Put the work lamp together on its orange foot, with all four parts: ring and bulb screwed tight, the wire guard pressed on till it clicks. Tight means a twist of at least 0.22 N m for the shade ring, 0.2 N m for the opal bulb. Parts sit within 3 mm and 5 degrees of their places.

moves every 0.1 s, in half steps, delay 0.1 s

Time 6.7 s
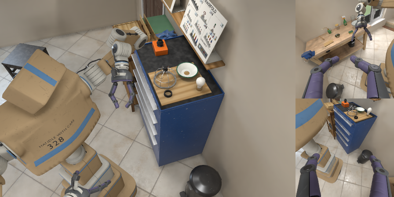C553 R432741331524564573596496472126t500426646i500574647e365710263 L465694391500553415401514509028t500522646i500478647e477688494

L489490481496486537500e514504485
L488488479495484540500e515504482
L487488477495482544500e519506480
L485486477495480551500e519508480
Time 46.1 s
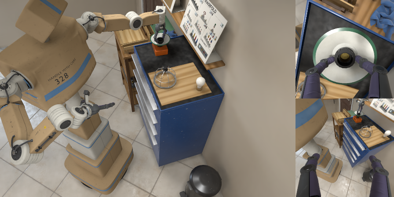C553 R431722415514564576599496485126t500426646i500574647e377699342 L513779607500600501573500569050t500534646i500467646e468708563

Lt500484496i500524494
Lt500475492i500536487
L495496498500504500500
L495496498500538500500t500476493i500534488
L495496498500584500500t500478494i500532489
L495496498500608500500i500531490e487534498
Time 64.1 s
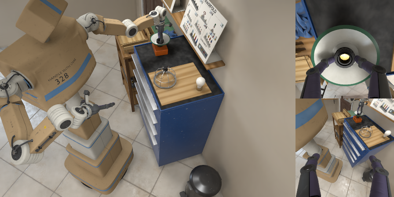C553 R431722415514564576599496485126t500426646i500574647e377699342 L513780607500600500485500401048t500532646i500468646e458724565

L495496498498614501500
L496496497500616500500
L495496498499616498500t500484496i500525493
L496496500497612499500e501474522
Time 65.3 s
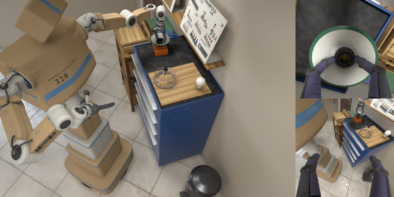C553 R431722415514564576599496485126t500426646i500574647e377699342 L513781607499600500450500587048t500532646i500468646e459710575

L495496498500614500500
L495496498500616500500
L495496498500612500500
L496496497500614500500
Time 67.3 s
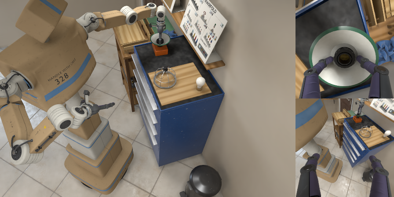C553 R431722415514564576599496485126t500426646i500574647e377699342 L513781607499600500475500597060t500539646i500462646e459708575

L495496496500386500500
L496494497502384499500
L495496498500384500500
L495496498500384500500e494536481
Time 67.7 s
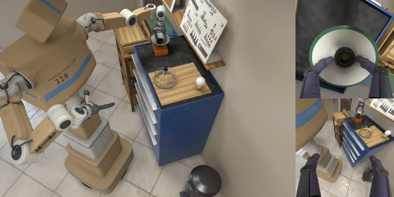C553 R431722415514564576599496485126t500426646i500574647e377699342 L513781607499600500416500555060t500539646i500462647e458713574

L494496497500384500500
L495496496502388499500
L496498497502388499500
L496498497500386500500
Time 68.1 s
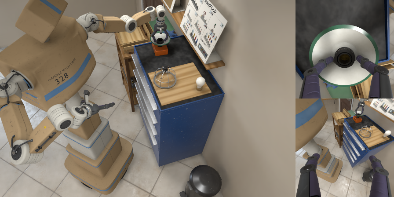C553 R431722415514564576599496485126t500426646i500574647e377699342 L513781607500600499404500472060t500539646i500462647e457721569

L495496498500386500500
L495494498503388501500
L496496497503384501500
L497496499500388500500
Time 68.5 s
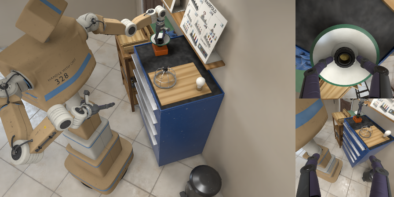C553 R431722415514564576599496485126t500426646i500574647e377699342 L513781607500600499458500409060t500539646i500462647e458724566

L496496497500386500500
L496496497503388501500
L496496497503386501500
L496496500500388500500
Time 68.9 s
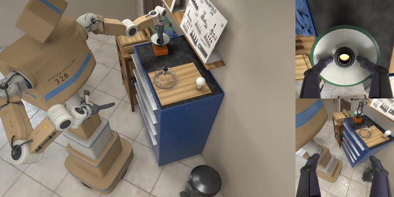C553 R431722415514564576599496485126t500426646i500574647e377699342 L513781607500600500542500409060t500539646i500462647e460722564

L496496500500388500500e516478496
L495496498501386502500
L496496497503384501500
L496494497502384499500
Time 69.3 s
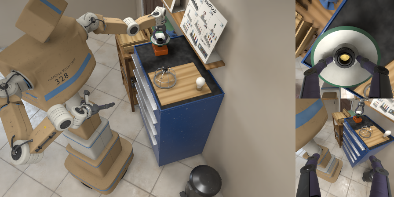C553 R431722415514564576599496485126t500426646i500574647e377699342 L513781607500600500598500482060t500539646i500462647e464717563

L496494497500386500500
L495496498500388500500
L495496498501394502500
L495494498501434502500
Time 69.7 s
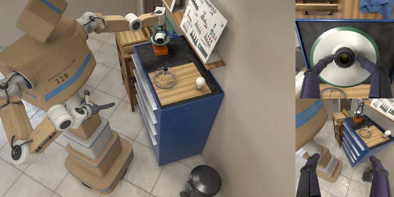C553 R431722415514564576599496485126t500426646i500574647e377699342 L513781607500600500580500560060t500539646i500462646e467709564

L495494498500476500500
hold
hold
L495496496t500495500i500505500
hold
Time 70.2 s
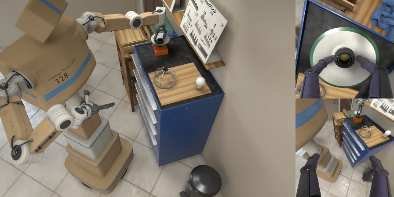C553 R431722415514564576599496485126t500426646i500574647e377699342 L513781607500600500573500569058t500538646i500463647e468708564

Lt500495500i500505500
Lt500495500i500501500
Lt500495499i500508499
Lt500486497i500523495
Lt500477493i500536488
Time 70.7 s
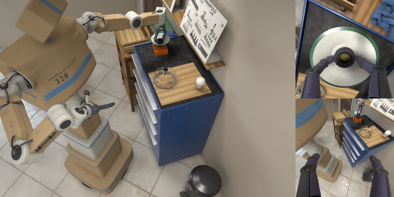C553 R431722415514564576599496485126t500426646i500574647e377699342 L513781607500600500573500568050t500533646i500467647e468708564

Lt500475492i500537486
L495496498500524500500t500475492i500536487e496512497
L495496498500570500500t500477493i500533488
L495496498500602500500t500478494i500531490
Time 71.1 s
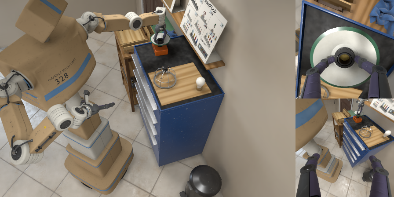C553 R431722415514564576599496485126t500426646i500574647e377699342 L513781607499600500587500550048t500532646i500468646e467711563

L495496498500614500500t500479494i500530490
L495496498499616498500t500480495i500529491
L495496498499614498500
L495496498500612500500t500481495i500528491
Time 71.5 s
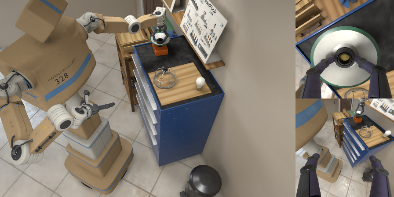C553 R431722415514564576599496485126t500426646i500574647e377699342 L513781607500600500595500468048t500533646i500468646e464717564

L496496497500614500500
L496496497499612498500i500527492
L495496498499614498500
L495496498499612498500
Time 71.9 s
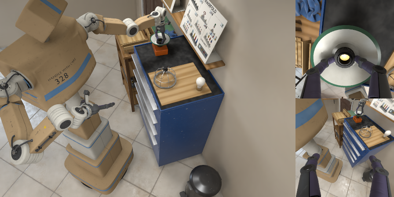C553 R431722415514564576599496485126t500426646i500574647e377699342 L513781607500600500528500404048t500533646i500468647e460722564

L496496497500612500500
L496496497500614500500
L496496497499614498500
L495496498497612499500
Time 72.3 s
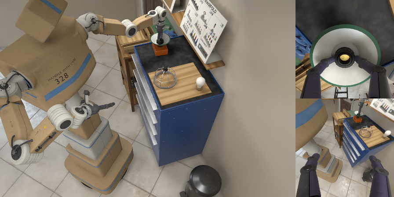C553 R431722415514564576599496485126t500426646i500574647e377699342 L513781607500600500456500410048t500532646i500468647e458724566

L495496498498614501500
L496496497500614500500
L496496497499612498500e502472524
L496496497498612501500
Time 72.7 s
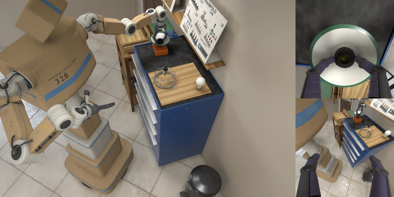C553 R431722415514564576599496485126t500426646i500574647e377699342 L513781607500600500401500485048t500533646i500468647e457721569

L496496497498612501500
L496496497497612499500
L496496497497614499500
L495496498500612500500
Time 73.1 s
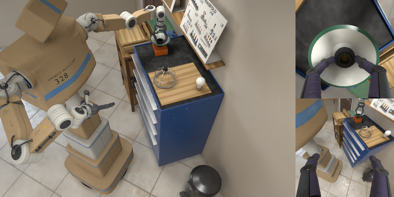C553 R431722415514564576599496485126t500426646i500574647e377699342 L513782607500600500423500564048t500533646i500468646e458713574

L495496498500614500500
L495496498500612500500
L495496498500612500500
L495496498500616500500
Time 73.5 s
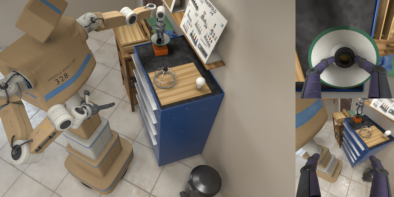C553 R431722415514564576599496485126t500426646i500574647e377699342 L513782607500600500486500599048t500533646i500468646e459708576

L495496498500616500500
L495496498500588500500
L495496498500546500500
hold
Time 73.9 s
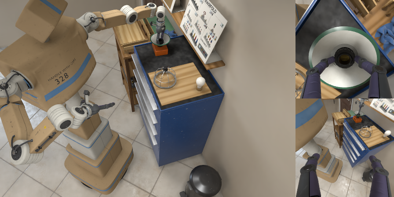C553 R431722415514564576599496485126t500426646i500574647e377699342 L513782607499600500547500588048t500532646i500468646e459706576

hold
hold
L495496498502506499500
L495496498500516500500
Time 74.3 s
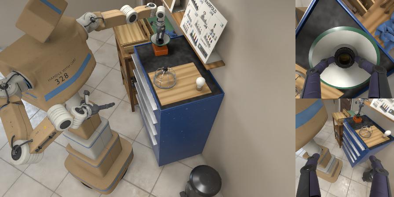C553 R431722415514564576599496485126t500426646i500574647e377699342 L513782607500600500548500587048t500532646i500468646e459706576

L495496498500520500500
L495496498500518500500
L495494498500518500500
L495494498500520500500
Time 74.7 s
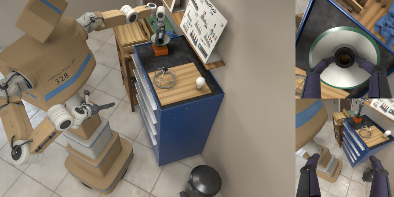C553 R431722415514564576599496485126t500426646i500574647e377699342 L513782607499600500560500580048t500532646i500468647e460705576

L495496498502520499500
L495496498502520499500
L495494498500520500500
L495496498500520500500
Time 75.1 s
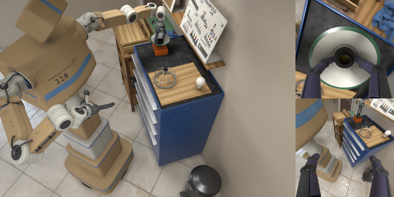C553 R431722415514564576599496485126t500426646i500574647e377699342 L513782607499600501571500570048t500533646i500468647e460705576

L495496498500520500500
L495494498500520500500
L495494498500516500500
L495496498500498500500t500482495i500526492
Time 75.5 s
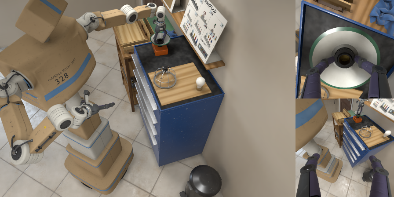C553 R431722415514564576599496485126t500426646i500574647e377699342 L513782607499600500579500561048t500532646i500468646e460705576

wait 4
Lt500486497i500521495
Lt500495499i500508499
Lt500501500i500499500
Lt500503500i500497500
Lt500504500i500496500
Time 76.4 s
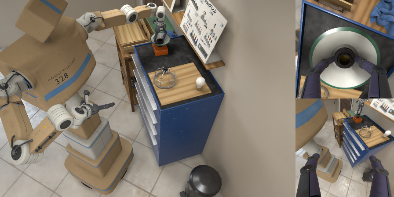C553 R431722415514564576599496485126t500426646i500574647e377699342 L513782607499600500577500564052t500534646i500466647e460705576

hold
L495496496
Lt500501500
L496494497500496500500t500502500i500498500
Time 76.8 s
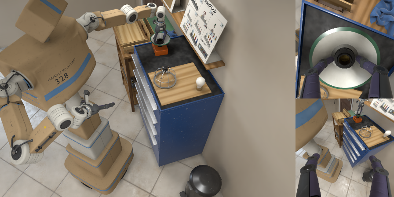C553 R431722415514564576599496485126t500426646i500574647e377699342 L513782607499600500577500563057t500537646i500463647e460705576

L495482498499474498500t500502500e496510500
L494470497501444497500i500498500e492514502
L495458498501418497500
L496452497499404498500
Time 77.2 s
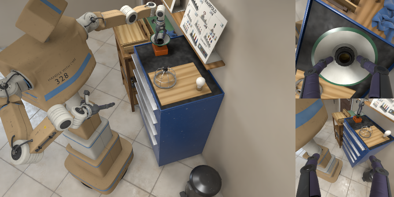C553 R431722415514564576599496485126t500426646i500574647e377699342 L513778607500600501557499582061t500539646i500462647e459707576

L497450495499396498500
L500456491500394496500t500505500i500495500
L512466480501394490500t500508500i500492500
L528476468500392484500
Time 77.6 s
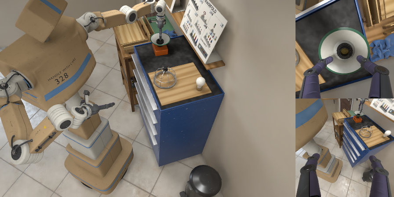C553 R431722415514564576599496485126t500426646i500574647e377699342 L515768605504600503474498597069t500543646i500458647e459708575

L541488451497394479500t500504500
L552498438495398475500
L559504425491400473500
L559506421488410470500i500499500
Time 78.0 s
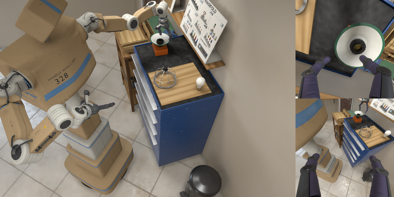C553 R431722415514564576599496485126t500426646i500574647e377699342 L525767596515599507420508559077t500547646i500454647e462720563

L558506419485418469500
L556508416481422470500
L550508414478426469500
L547508412475430468500
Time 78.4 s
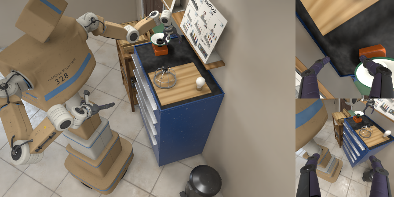C553 R431722415514564576599496485126t500426646i500574647e377699342 L539769578531595510405531500077t500547646i500453647e461731551

L545508408471432468500
L540506408466436469500
L536504404461436467500
L531504404459438468500
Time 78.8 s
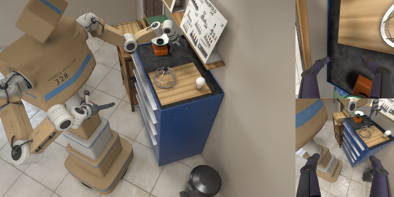C553 R431722415514564576599496485126t500426646i500574647e377699342 L550771559547588509427544447078t500547646i500453647e458738541

L527504402453436469500
L524500404447438470500
L519500400440438472500
L514500398436442472500
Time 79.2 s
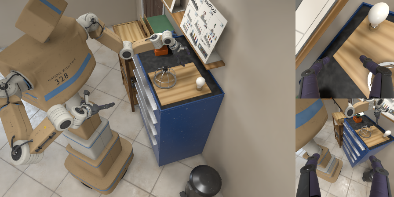C553 R431722415514564576599496485126t500426646i500574647e377699342 L557772538562578503471527408078t500547646i500453647e453743529

L508498399450464473500e473518435
L504498401474490474500
L501504412490508474500
L499508425495514475500
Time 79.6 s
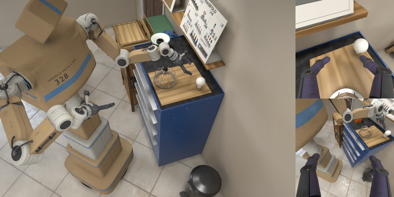C553 R431722415514564576599496485126t500426646i500574647e377699342 L560773516576565495493500400078t500547646i500453647e447747517

L500512447498514480500
L503516469498512485500
L502510487499508489500
hold
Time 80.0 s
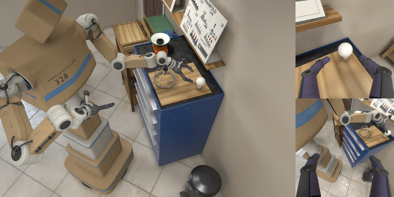C553 R431722415514564576599496485126t500426646i500574647e377699342 L561776506583554487484500401078t500547646i500453647e444749514

L498498501
hold
hold
L514506501
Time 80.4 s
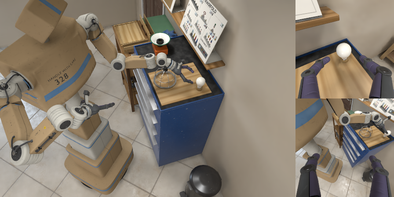C553 R431722415514564576599496485126t500426646i500574647e377699342 L561776506584553486484500401078t500547646i500453647e443749514

L532518500
L543526499
L545528495
L538524495
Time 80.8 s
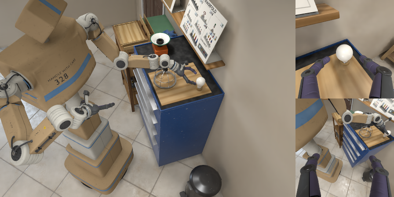C553 R431722415514564576599496485126t500426646i500574647e377699342 L570782505584553486484500401078t500547646i500453647e453743516

L528516496
L520510498
L511506499
L503500501
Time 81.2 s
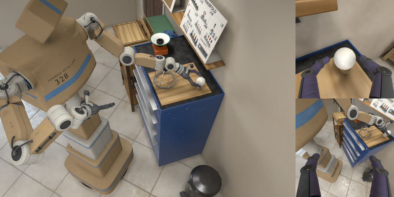C553 R431722415514564576599496485126t500426646i500574647e377699342 L576785504584553486484500401078t500547646i500453647e460736517

hold
L496494500
Lt500489500i500510500
Lt500488500i500512500
Lt500488500i500512500
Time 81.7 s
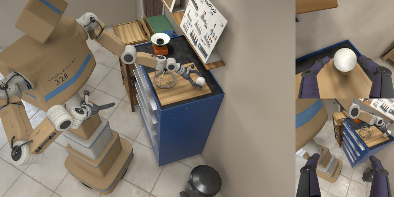C553 R431722415514564576599496485126t500426646i500574647e377699342 L576785504584553486484500401068t500542646i500457647e461736517

Lt500498500i500504500
Lt500490498i500515497
Lt500481495i500529492
Lt500474492i500537487
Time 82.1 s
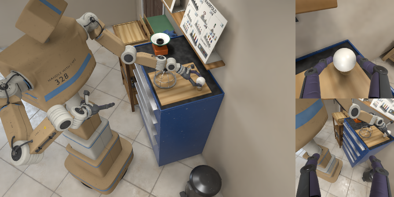C553 R431722415514564576599496485126t500426646i500574647e377699342 L576785504584553486484500401053t500535645i500465646e461736517

Lt500476493i500534489
L496490500t500476493
L496478500t500478494i500532490
L496468500t500479495i500531491
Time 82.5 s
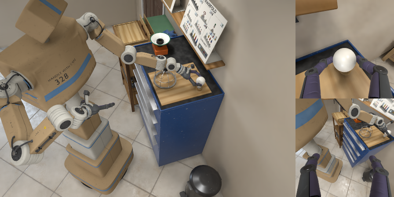C553 R431722415514564576599496485126t500426646i500574647e377699342 L576784504584553486484500401052t500534645i500465646e460736517

L496460500i500530492
L496460500t500480495i500529492
L496466500
L496474500
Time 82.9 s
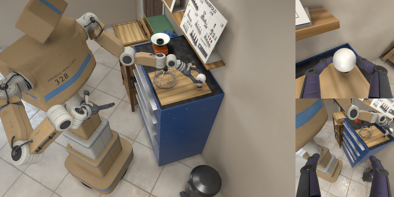C553 R431722415514564576599496485126t500426646i500574647e377699342 L576776504584553486484500401052t500534645i500465646e458738515

Lt500481496i500528493
hold
hold
L497494502
hold
